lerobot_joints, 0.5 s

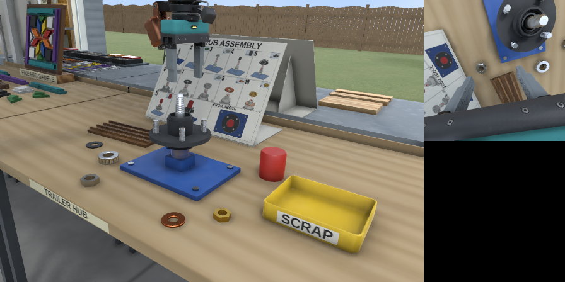R joints 19 0 96 0 84 -108, 632 -192 198, 1 0 -100, -100 0 -1, 74. Base. Camera 77 -719 325, 73 58 -36, 63 -77 3
{"j1.pos": 18.7, "j2.pos": 0.3, "j3.pos": 95.5, "j4.pos": 0.3, "j5.pos": 83.7, "j6.pos": -108.5, "grip.pos": 67, "forward.pos": 0.0, "left.pos": 0.0, "turn_left.pos": 0.0}

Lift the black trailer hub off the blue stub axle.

{"j1.pos": 27.8, "j2.pos": -4.6, "j3.pos": 100.9, "j4.pos": 0.0, "j5.pos": 83.5, "j6.pos": -121.3, "grip.pos": 67, "forward.pos": 0.0, "left.pos": 0.1, "turn_left.pos": 0.0}
